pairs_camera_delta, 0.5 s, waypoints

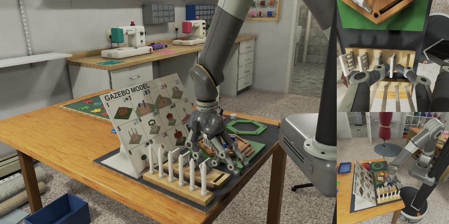R 121 156 926, 4 94 33, 78 18 -60, 15, tips 0 -20 176, 30 124 157, 0 18 178, -30 125 157. Base. Camera 527, -4 -94 -33

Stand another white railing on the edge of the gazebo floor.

position x=+0 y=+1 z=+0 rotation rx=-0.3 ry=-0.1 rz=+0.0 grip=-15 thumb thumb_x=+0 thumb_y=+5 thumb_z=+0 index index_x=+0 index_y=+0 index_z=+0 middle middle_x=+0 middle_y=-6 middle_z=+0 ring ring_x=+0 ring_y=+0 ring_z=+1 | base forward=+0 left=+0 turn_left=+0.0
